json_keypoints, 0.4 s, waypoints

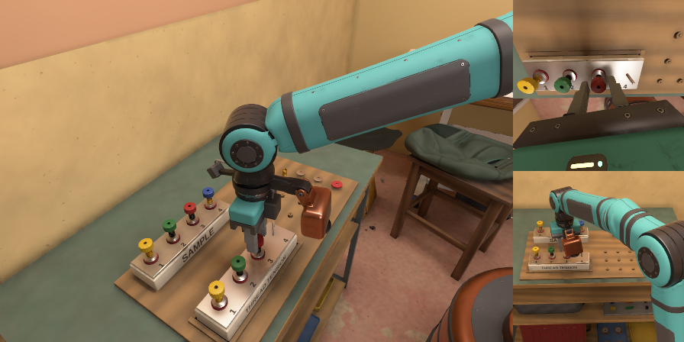R 785 151 821, 0 0 -100, -7 -100 0, 35. Camera 646 530 1279, 27 -76 -59, -95 -30 -4
{"arm": {"points": [785.1, 150.6, 941.2, 786.9, 178.4, 821.2, 782.9, 123.3, 821.1]}}

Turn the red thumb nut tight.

{"arm": {"points": [784.4, 150.8, 941.9, 785.3, 161.0, 822.0, 784.9, 140.7, 821.9]}}
